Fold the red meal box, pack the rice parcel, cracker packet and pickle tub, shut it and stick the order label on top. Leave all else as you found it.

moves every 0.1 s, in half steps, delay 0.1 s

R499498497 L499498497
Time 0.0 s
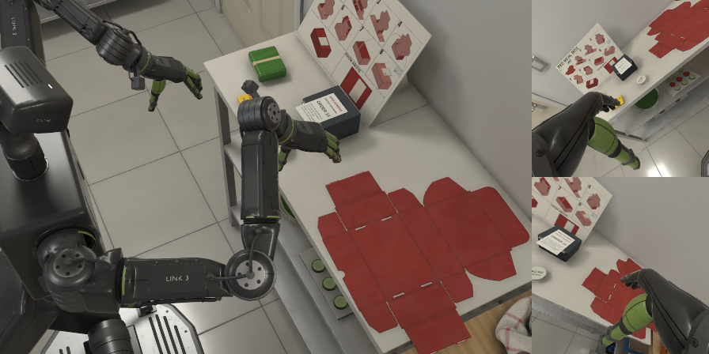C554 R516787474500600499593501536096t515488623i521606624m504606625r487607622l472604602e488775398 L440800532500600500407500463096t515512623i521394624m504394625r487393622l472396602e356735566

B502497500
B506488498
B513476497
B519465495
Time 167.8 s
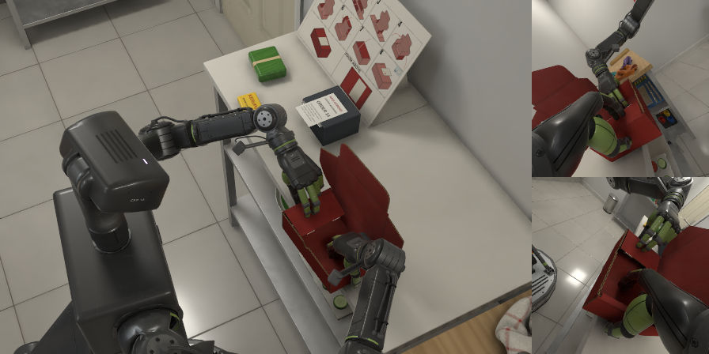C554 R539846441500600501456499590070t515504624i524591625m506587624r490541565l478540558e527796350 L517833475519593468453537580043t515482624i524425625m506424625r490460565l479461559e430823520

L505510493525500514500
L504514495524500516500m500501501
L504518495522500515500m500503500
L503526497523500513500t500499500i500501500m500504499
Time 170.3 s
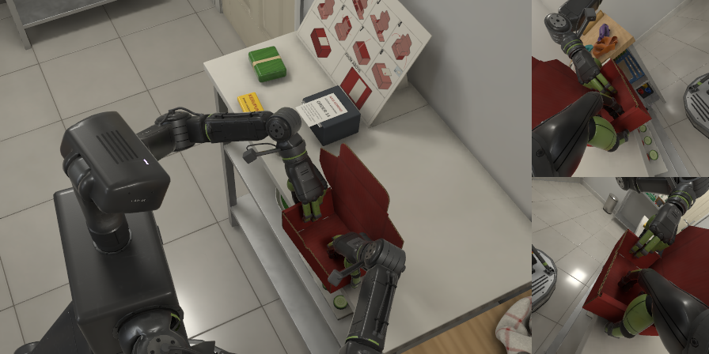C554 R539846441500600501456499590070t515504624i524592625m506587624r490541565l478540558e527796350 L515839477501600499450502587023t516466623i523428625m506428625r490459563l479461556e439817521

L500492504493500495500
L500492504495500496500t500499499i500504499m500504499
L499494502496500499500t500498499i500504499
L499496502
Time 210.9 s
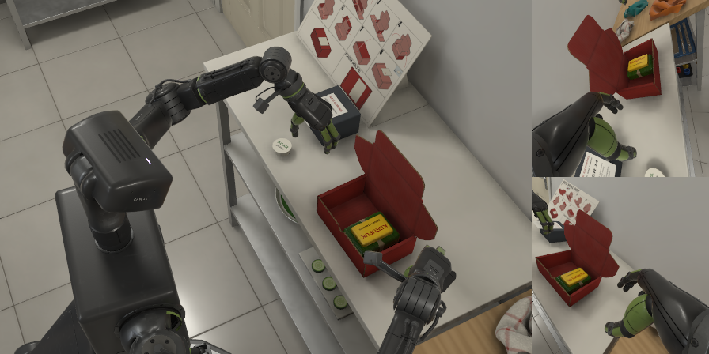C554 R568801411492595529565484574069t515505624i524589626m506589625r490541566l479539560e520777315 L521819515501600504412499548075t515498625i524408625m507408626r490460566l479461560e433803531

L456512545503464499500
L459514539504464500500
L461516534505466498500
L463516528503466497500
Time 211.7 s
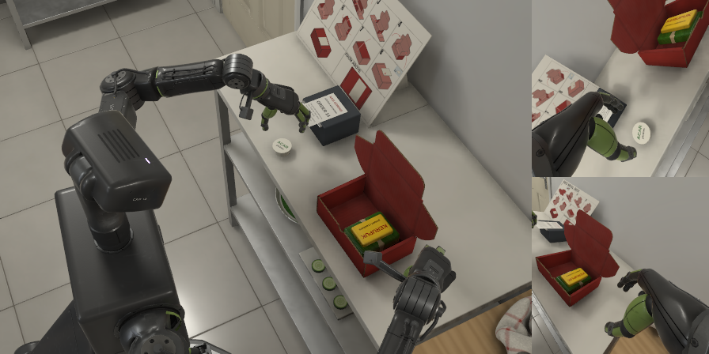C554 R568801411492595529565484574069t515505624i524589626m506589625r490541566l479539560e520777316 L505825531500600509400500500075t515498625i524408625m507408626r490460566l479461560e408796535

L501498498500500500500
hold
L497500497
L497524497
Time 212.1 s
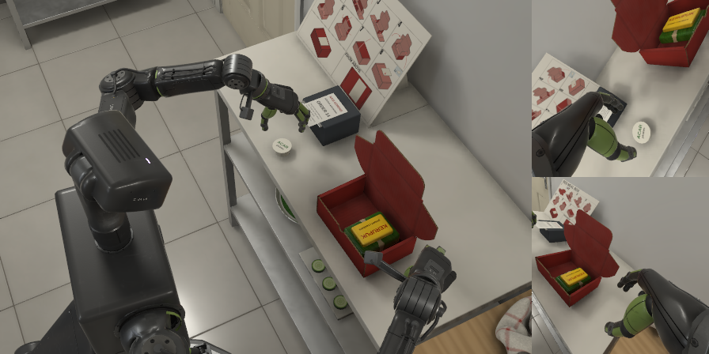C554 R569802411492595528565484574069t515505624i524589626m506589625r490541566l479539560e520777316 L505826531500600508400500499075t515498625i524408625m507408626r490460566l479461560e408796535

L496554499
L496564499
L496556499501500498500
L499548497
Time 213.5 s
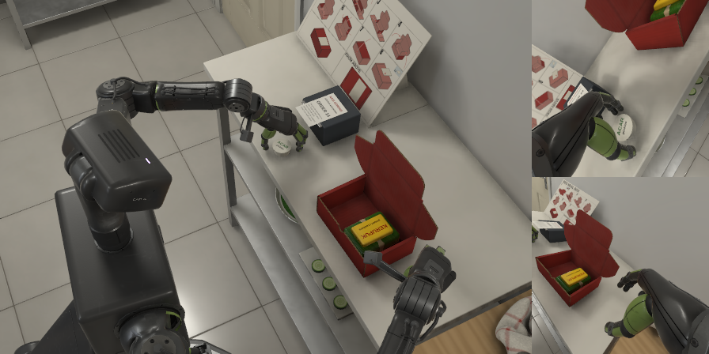C554 R568801411492595529565484574069t515505624i524589626m506589625r490541566l479539560e520777316 L505845531500600509400500498068t515496625i524413625m506412626r490460566l479461560e405801533

Lt500497500i500505500m500505500
Lt500497500i500505500m500505500
Lt500497500i500505500m500506500
Lt500496500i500505500m500506500
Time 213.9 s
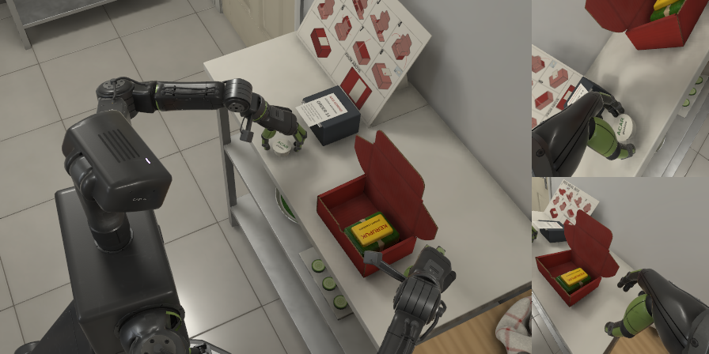C554 R568801411492595529565484574069t515505624i524589626m506589625r490541566l479539560e520777316 L505845531500600509400500498059t515493625i524419625m506418626r490460566l479461560e405801533

Li500505500m500506499
Lt500496500i500505500m500506500
Lt500496500i500505500m500506500
Lt500496500i500505500m500505500
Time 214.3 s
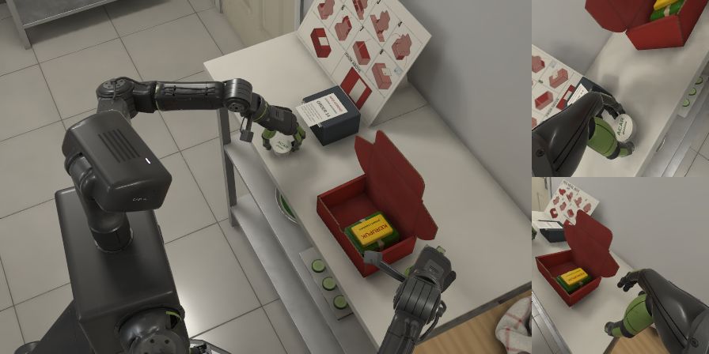C554 R568801411492595529565484574069t515505624i524589626m506589625r490541566l479539560e520777316 L505845531500600509400500498048t515489625i524425625m506426625r490460566l479461560e405801533

Lt500500499i500505500m500506500
Lt500498500i500501500m500502500
Lt500492499i499501499m500502498r500500499l500500499
Lt501486499i499502499m500503498r500500497l500500497
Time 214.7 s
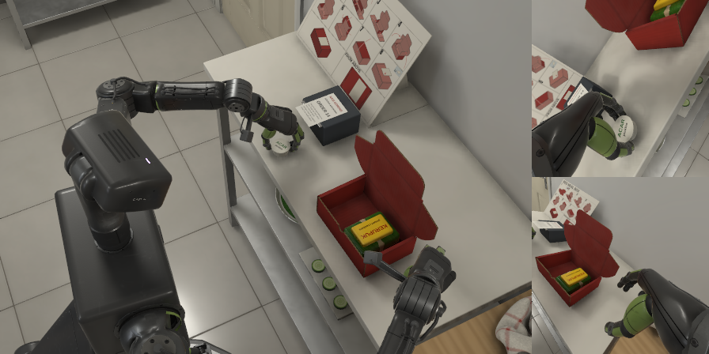C554 R568801411492595529565484574069t515505624i524589626m506589625r490541566l479539560e520777316 L505845531500600509400500498044t515489624i524429626m506430626r490460566l479461560e405801533

Lt501486499i499504499m500505498l501500497
Li500507499m500507498r500500497
Lt500488499r500500497l501499497
L499496497
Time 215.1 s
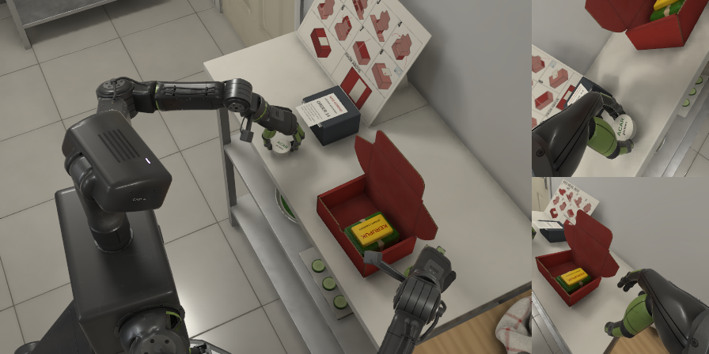C554 R568801411492595529565484574069t515505624i524589626m506589625r490541566l479539560e520777316 L505845531500600509400500498042t515485624i524428625m506429625r490460563l479461557e405801533

L499476497i499506499r500500497l500500498
L498452499r500500497l500500498
L498428499
L499412497
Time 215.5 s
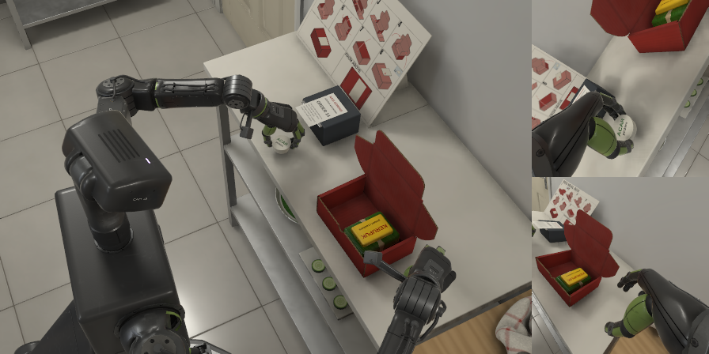C554 R568801411492595528565484574069t515505624i524589626m506589625r490541566l479539560e520777316 L505840531500600509400500498042t515486625i524429625m506429625r490460560l479461554e405800533

L510416485500498500500r500499498l500499498
L527430470
L546454449500498500500
L561474434500496500500r499499499l500499499
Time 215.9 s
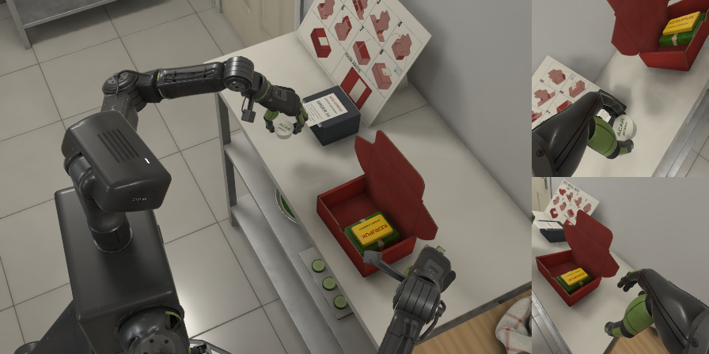C554 R568801411492595528565484574069t515505624i524589626m506589625r490541566l479539560e520777316 L507823528500600509400501498042t515486625i524429625m506429625r491460557l479460552e412798535

L566488425
L565492423500498500500
L560494418500498500500r500498499
L555496416
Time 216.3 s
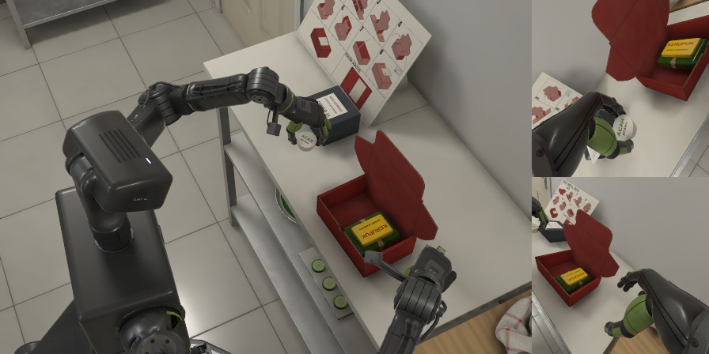C554 R569802411492595528565484574069t515505624i524589626m506589625r490541566l479539560e520777316 L520820515500600509400500496042t515486625i524429625m506429625r490459556l478459551e433806530

L551498415501498498500
L549500414
L549504414498498499500
L550508419
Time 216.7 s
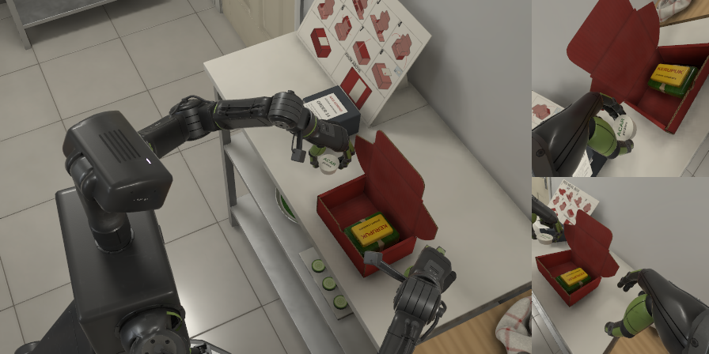C554 R569801411492595529565484574069t515505624i524589626m506589625r490541566l479539560e520777316 L534820495499600509400500495042t515486625i524429625m506429625r490457556l478459551e451809521

L547520435
L542536454501500498500
L527550474
L513562490
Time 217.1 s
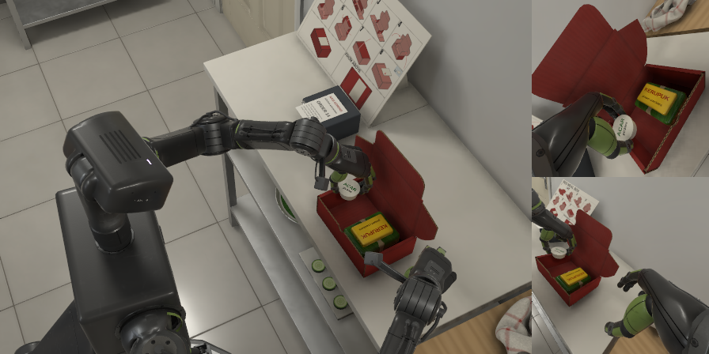C554 R569802411492595529565484574069t515505624i524589626m506589625r490541566l479539560e520777316 L544825480499600509400500494042t515486625i524429625m506429625r490457556l478459551e462811511

L503564499
L497562501e481520499
L497550501
L497538501
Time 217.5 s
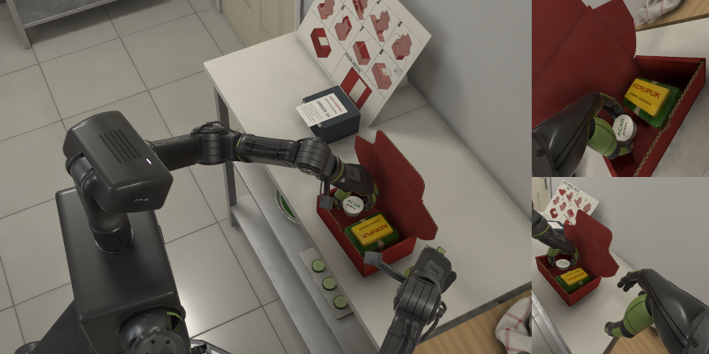C554 R569801411492595529565484574069t515505624i524589626m506589625r490541566l479539560e520776315 L546837479499600509400500494042t515486625i524429625m506429625r490457556l478459551e460817510

L497520501
L497506501
hold
hold
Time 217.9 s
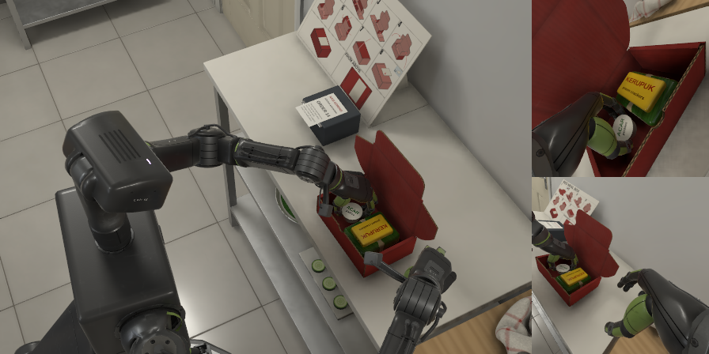C554 R569801411492595529565484574069t515505624i524589626m506589625r490541566l479539560e520776315 L546844479500600509400500494042t515486625i524429625m506429625r490457556l478459551e458818509

Lt501493499i499504499m500504499
Lt500499500i500501500m500501500
Lt500502500i500498500m500498500
Lt500503500i500496500m500496500
L497498501t500507500i500489500m500488500r500501501l500501501
Li500489500m500489500r500501502l501503503
Lt500501500i500492500r500502506l500502505
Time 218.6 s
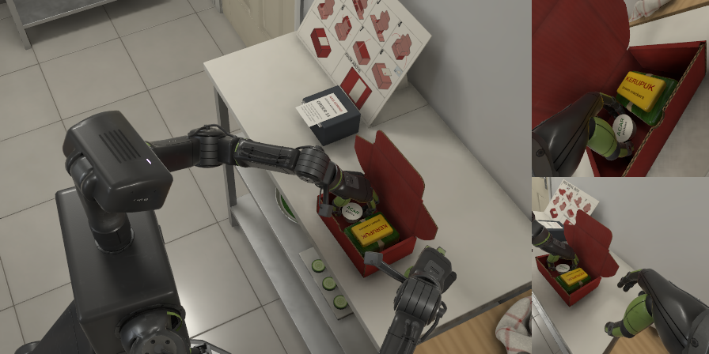C554 R569802411492595529565484574069t515505624i524589626m506589625r490541566l479539560e520776315 L546844479500600509400500494055t515491625i524422625m506421625r490458556l478459551e458819509

Li500496500r500501504
Lt500497500i500497500l500500503
Lr500502503l500499503
L498486499r500502503
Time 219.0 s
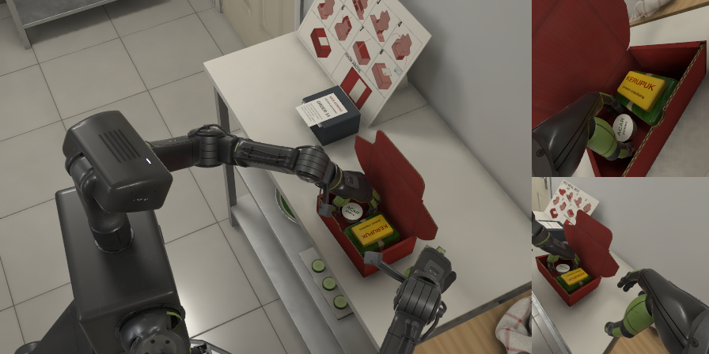C554 R569801411492595529565484574069t515505624i524589626m506589625r490541566l479539560e520776316 L546844479500600509400500494059t515491624i524416625m506417625r490459561l478461556e458819509

L498462499r500501503l501500502
L498440499r500500502
L495430496i500501500l501500501
L494428493500496496500i500502500r500499501l500500501
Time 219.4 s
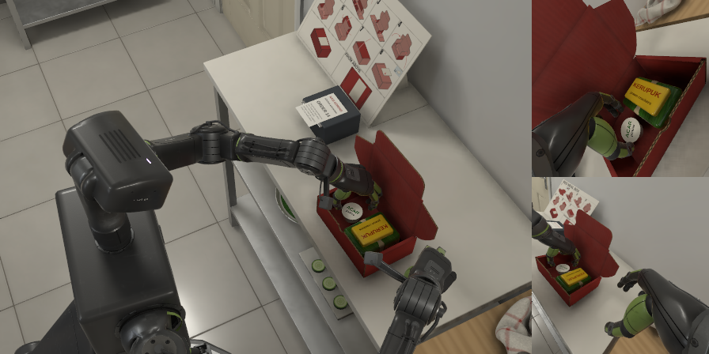C554 R569801411492595529565484574069t515505624i524589626m506589625r490541566l479539560e520776315 L546835479500600509400501494060t515490625i524415625m506417625r490461565l479461558e460816510

L491426490498492488500r500499501
L490436487498492488500
L492464493
hold
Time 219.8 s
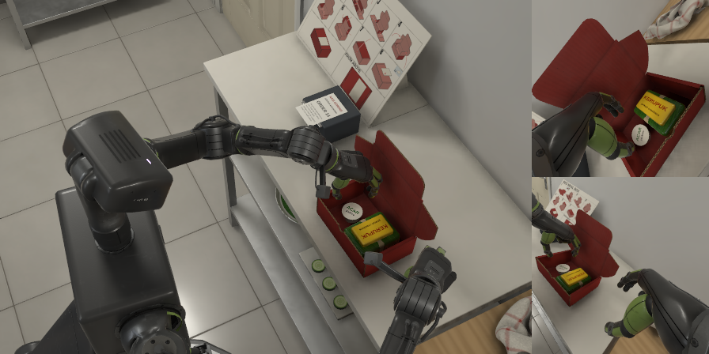C554 R569801411492595529565484574069t515505624i524589626m506589625r490541566l479539560e520776315 L545821476506599508401507489059t515490625i524417625m506416625r490460566l478461559e463812510

hold
hold
L498498499
hold
L497498501
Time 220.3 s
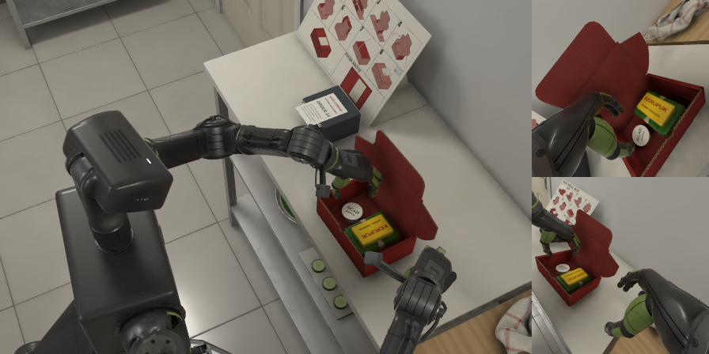C554 R569801411492595529565484574069t515505624i524589626m506589625r490541566l479539560e520776315 L545821476506599508401507489059t515490625i524417625m506416625r490460566l478461559e464811510

hold
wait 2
L500458496499496487500t500491500i500510500m500510500
L502418490500490474500t500488500i500512500m500512500
L505402487501486470500t500489500i500511500m500511500
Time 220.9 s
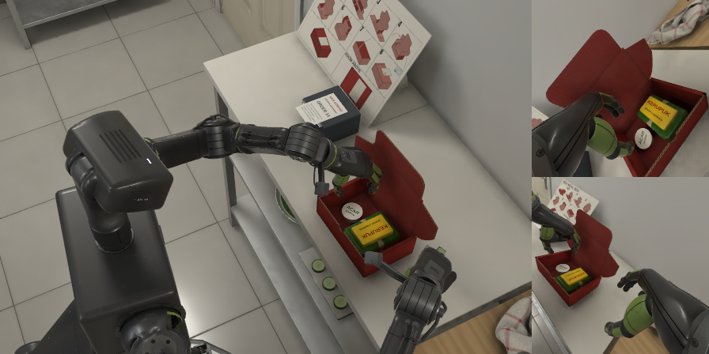C554 R569802411492595529565484574069t515505624i524589626m506589625r490541566l479539560e520776315 L546815476512599508402513487049t515486625i524422625m506422625r490460566l478461559e464811510

L509404488500484472500t500497500e532466491
L517404490500480474500t500497500
R497498501 L523408490499476476500t500497499i500502499m500502499
L531416493501472481500t500498500i500501500m500501500
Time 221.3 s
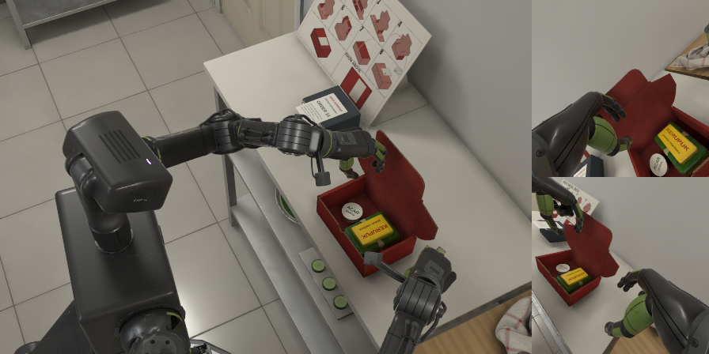C554 R569801411492595529565484574069t515505624i524589626m506589625r490541566l479539560e520777315 L550794473531594511409533474034t515479625i524430625m506429625r490460566l478461559e470804508

L539426498502472484500t500499500i500499500
L555454513503478488500m500499500
L565486526502486494500i500499500
L543518521
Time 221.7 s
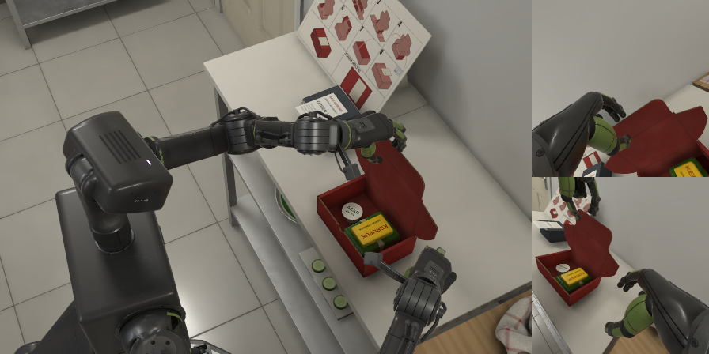C554 R569801411492595529565484574069t515505624i524589626m506589625r490541566l479539560e520777315 L559782474537591518419541459032t515477624i524430625m506430625r490460566l478461559e480795501

L513536511501498498500
L499530504e491516507
hold
hold
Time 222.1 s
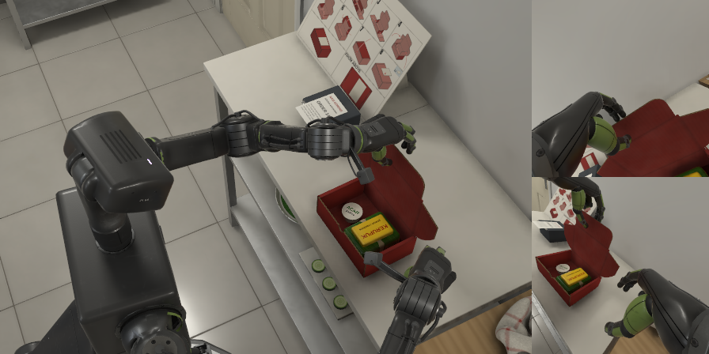C554 R568802411492595529565484574069t515505624i524589626m506589625r490541566l479539560e520777315 L565788477537591520420542457033t515477624i524429625m506429625r490460566l478461559e480797500

hold
hold
hold
L496500505
hold
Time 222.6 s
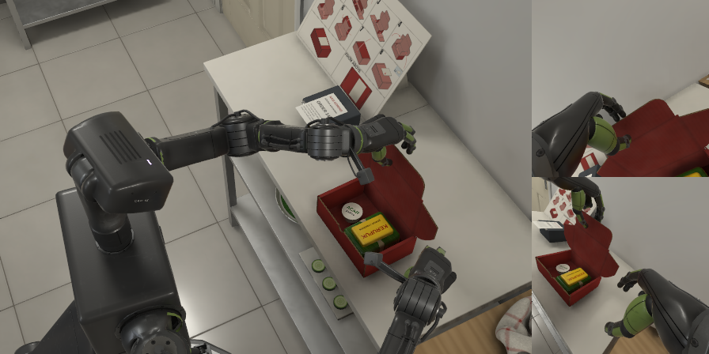C554 R569802411492595529565484574069t515505624i524589626m506589625r490541566l479539560e520777315 L565788476537591520420542457033t515477624i524429625m506429625r490460566l478461559e480797500

hold
hold
L496498500504500495500t500495500i500504500m500504500
L494498500506500491500
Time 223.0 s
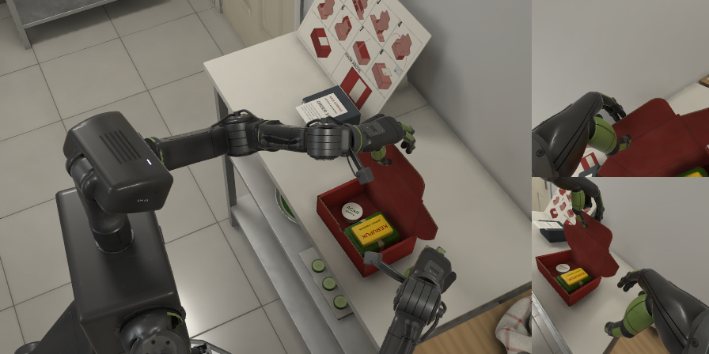C554 R568802411492595529565484574069t515505624i524589626m506589625r490541566l479539560e520777315 L565788477537591520420542457033t515477624i524429625m506429625r490460566l478461559e480797501

L492498499504500489500t500495500i500504500m500504500
L492500499504500489500t500495500i500504500m500504500
L494500500506500490500t500496500i500504500m500504500
L494500500506500490500t500496500i500505500m500504500
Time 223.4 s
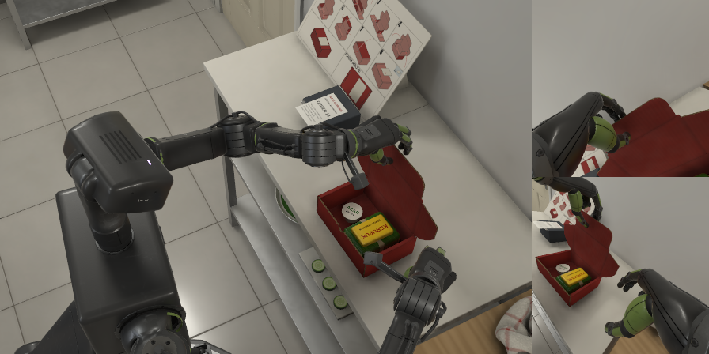C554 R568802411492595529565484574069t515505624i524589626m506589625r490541566l479539560e520777315 L564788477544587523424550459022t515471624i524434625m506434625r490460566l478461559e478800502

L494500498506500490500t500496500i500505500m500504500
L494500498506500490500t500496500i500505500m500504500
L494498500504500489500t500495500i500505500m500504500
L492498499505500487500t500495500i500505500m500504500
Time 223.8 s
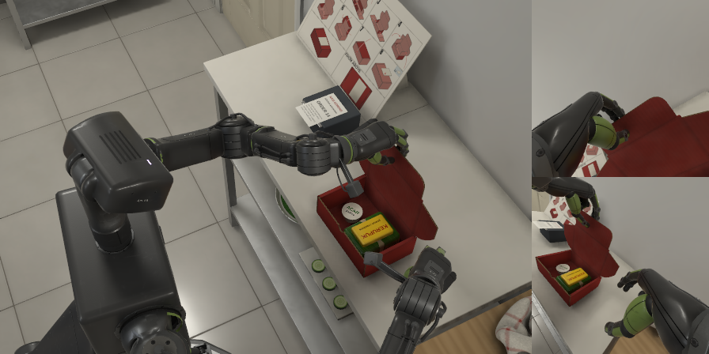C554 R569802411492595529565484574069t515505624i524589626m506589625r490541566l479539560e520777315 L564788476550582528428558461012t515466625i524440625m506439625r490460566l478461559e476802503

L488502497510500480500t500495500i500505500m500504500
L483506493515500474500t500499500i500501500m500504500
L481508493517500468500t500500499m500505500
L481512493517500468500t500491497i499507498m500502499e468530515
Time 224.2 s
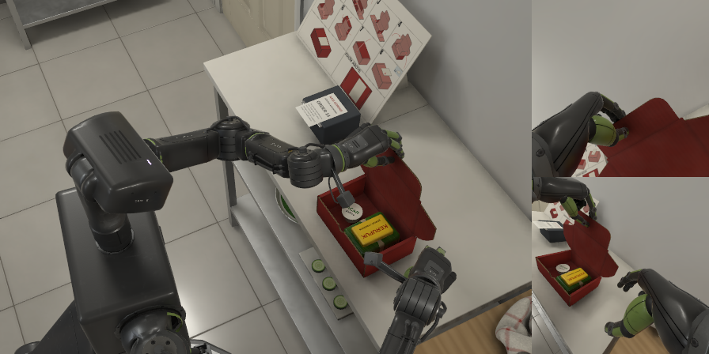C554 R568801411492595529565484574069t515505624i524589626m506589625r490541566l479539560e520777315 L562788476562571533437570466005t515463625i524442626m506443625r490460566l478461559e473806504

L481514493517502468500t501483494i498511496m500505496r500500497l500500497e469526513
L483516493519500469500t502477491i497515494m499508494l501500497e470528510
L483520493519500469500t502479492m499509495r500500497e473530504
L483524493518500466500r500500497l501499498e473530504
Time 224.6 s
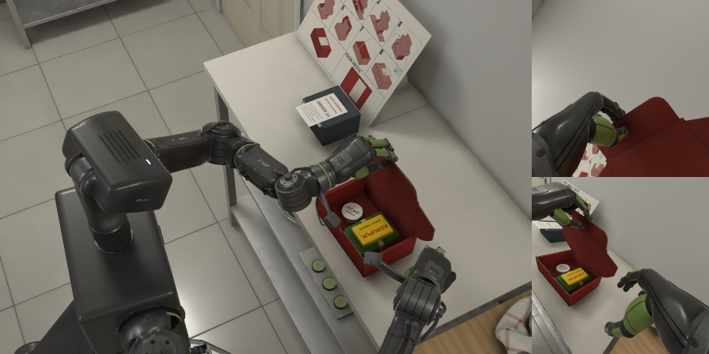C554 R568801411492595529565483574069t515505624i524589626m506589625r490541566l479539560e520776316 L560789474575552540454585475003t515461624i525442626m506444625r490460564l478461558e466812507

L485530494518500466500l501500498
L487532495518500471500r500500497l500500498
L493524497511500483500t502482493m500510495r500500497l500500498
hold
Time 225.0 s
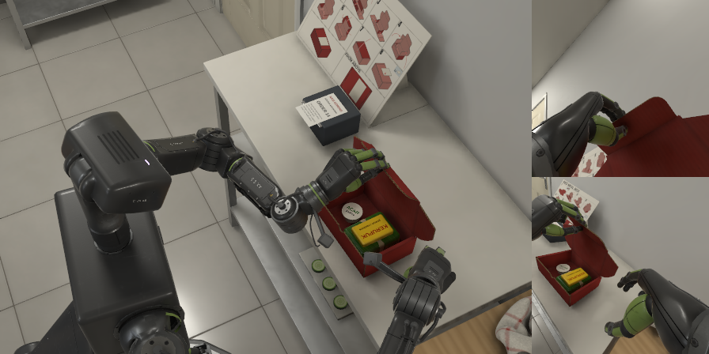C554 R568801411492595529565483574069t515505624i524589626m506589625r490541566l479539560e520777316 L556793472586524546479597489000t515458623i524444625m506444625r490460560l479460555e461818507

Lr500499498l500499498
hold
L499506502502500501500t502487495i497509497m499508496
L496518499503500499500t501496499i499503499m500503499
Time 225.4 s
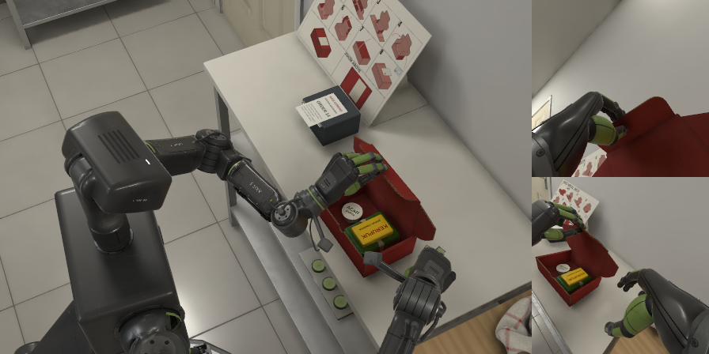C554 R568801411492595529565484574069t515505624i524589626m506589625r490541566l479539560e520777316 L556794472586520546482598490000t515458624i524444625m506444625r491459558l479459552e460819507

L494530498503500497500t500501500i500499500m500499500r500501501l500501501
L494536498501500496500t500504500i501497500m500497500
L494538498t500507500i500496499m500496499
L492536499t500514501i500491499m500490499r500500502l500501503
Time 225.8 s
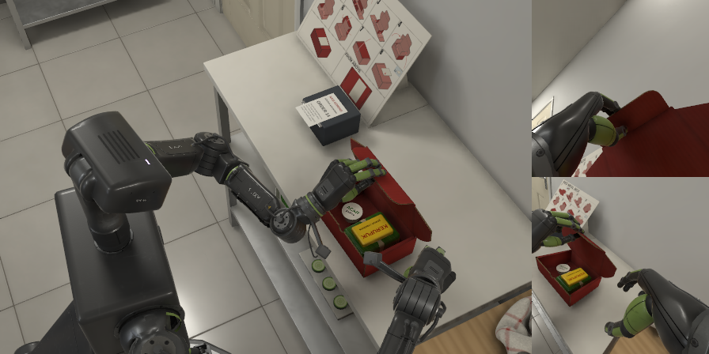C554 R568801411492595529565484574069t515505624i524589626m506589625r490541566l479539560e520777316 L555798472587517546485599492006t515460623i525439626m506439626r491460559l478460553e459821506

L494538500i499493499m500492499r500500503l500501504e494506498
L499538502i498496499m499495499r499499506l501501503
L504536506t500504500r499499506
L510538508i498505498m500504498r499499506l501500502
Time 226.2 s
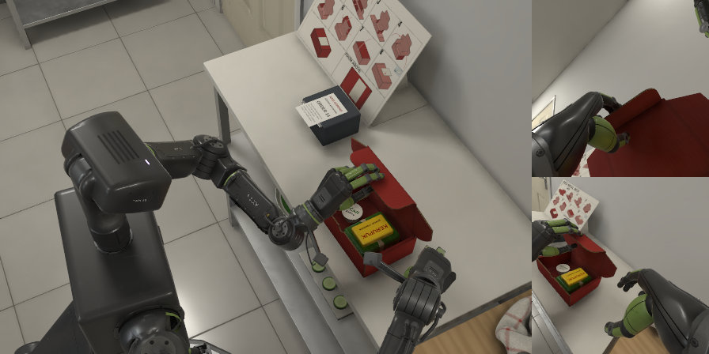C554 R568801411492595529565483574069t515505624i524589626m506589625r490541566l479539560e520777316 L554804471587516547486599492031t515471624i525425626m506425626r490460562l478461557e458823506

L512536509i499510498m500509498r500499505
L508522507i499511498m500509498r500500501
Li499511499m500510499r500500499l500500501
L500508504i499510499m500512498
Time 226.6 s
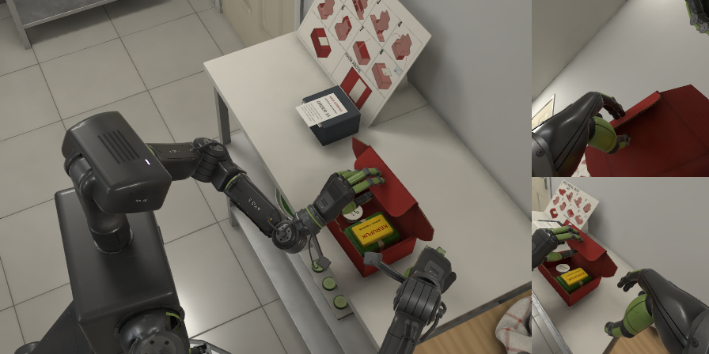C554 R568802411492595529565484574069t515505624i524589626m506589625r490541566l479539560e520777316 L555809472587516547486599492033t515473624i523427625m506424625r490459568l479461559e457824504

Li500508500m500509499
Li500507499m500508498
Li500504500m500506499
hold
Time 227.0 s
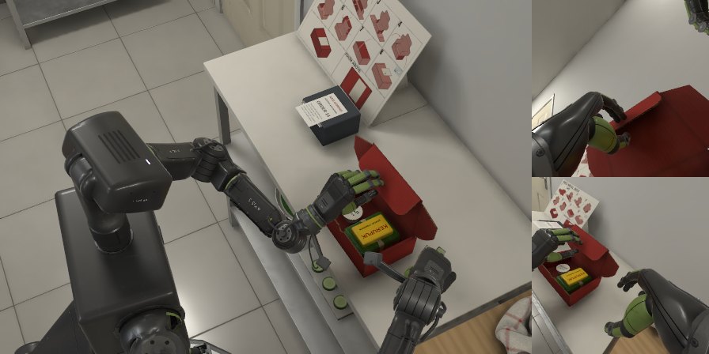C554 R568802411492595529565484574069t515505624i524589626m506589625r490541566l479539560e520777316 L556810472587516547486599492025t515473624i523435625m506432625r490459567l479461559e457824505

Li500502500
Li500501499m499504499
Li500500499m499503499
Li500499500
hold
Li500498501m500503500
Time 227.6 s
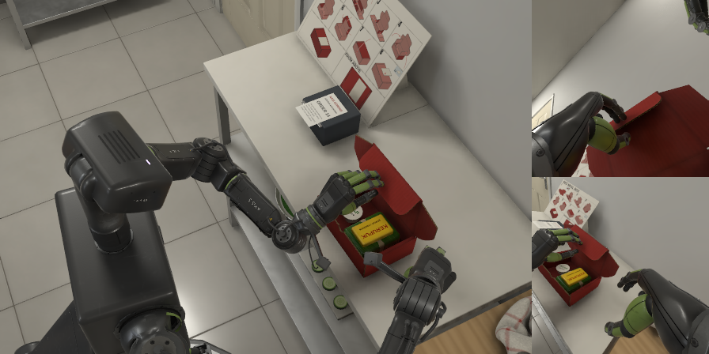C554 R568801411492595529565483574069t515505624i524589626m506589625r490541566l479539560e520777316 L556810472587517547485599492024t515473624i523435624m506433625r490459567l479461559e457824505

Li500498501m500502500
hold
hold
R502488512498504499500t500512500i500489500m500488500 L471472491498500506500t500504500i500496500m500499499
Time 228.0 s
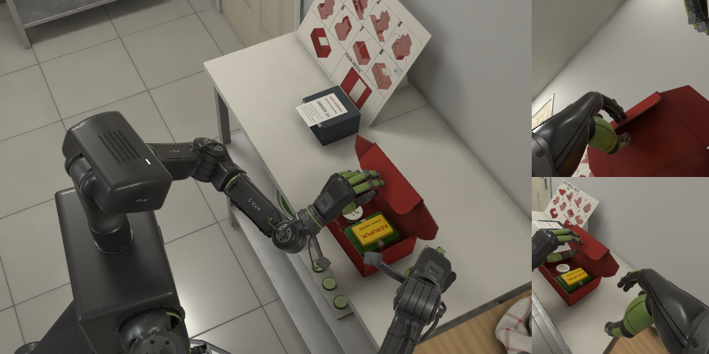C554 R568801411492595529565484574069t515505624i524589626m506589625r490541566l479539560e520777316 L556810472587517547485599492026t515473624i523433626m506432626r490459567l479461559e457824505

R505478521497506501500 L446444483494500510500m500498499
R504474527497506501500t500511500i500489500m500488500 L451432498486498518500t500503500m500497499e496484520
R504476527497508501500t500510500i500489500m500490500 L470434516482500525500m501498499e506474522
R506478528499508502500i500495500m500495500 L483444528476502527500m500499500e507472520
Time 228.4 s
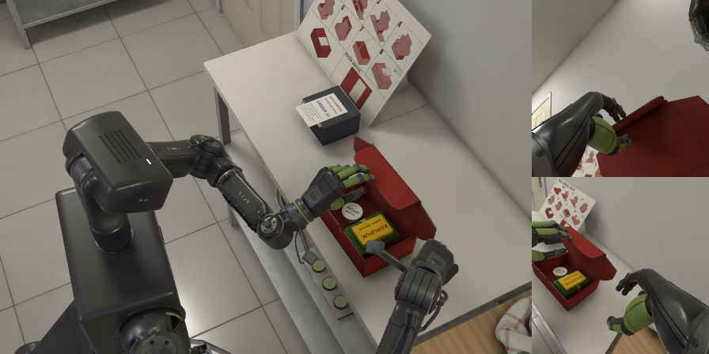C554 R570798415492596528568485572047t515516624i524579626m506578625r490541566l479539560e522775319 L548802470585526545477596487032t515477624i523429626m506430625r490460567l479461559e455823507

R506480528499508502500t500502500i500495500m500496500 L489458532474502526500i500501500m500500501e508474518
R508482529497508501500i500499500m501500500 L490466535474500526500e508474518
R507484531497508503500t500504499i500495499m500497499r500500499l500500499 L490470537474502526500
R507486531497508503500t500503500i500499500m500499500l500501500 L490474535474502526500
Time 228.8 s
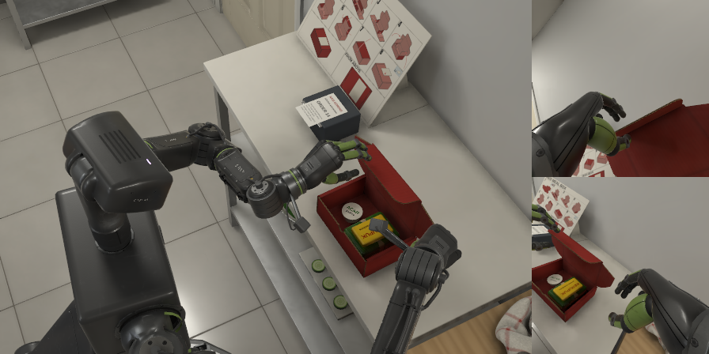C554 R572794421492596527572487568036t515521625i524572626m506572625r490541566l479539560e525772326 L545793476577551537458586470033t515477624i523430626m506429625r490459567l479461559e457817512

R509486532497508501500t500506499i500496499m500497499l500500499 L492482536476502527500
R510488530499508502500t500499500i500501500m500501500l500500501e511482537 L492484538476504527500
R510492530499510502500t500499500m500500501 L493488540476506527500
R512494530497510501500m500501501 L494490543476508527500
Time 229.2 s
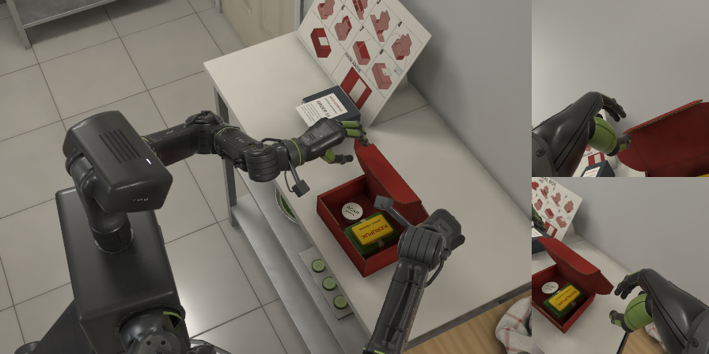C554 R574792427491596526576490564028t515525624i524568625m506570624r490541566l479539559e527768334 L543790484566572524441568457032t515477624i523430626m506429625r490459567l479461559e457811516

R511496532497510503500 L495492545476508527500
R511496532497510503500 L498492544476508527500
R512498530497510503500l500500499 L500492543476508527500
R512504529497510503500 L505494541476508527500
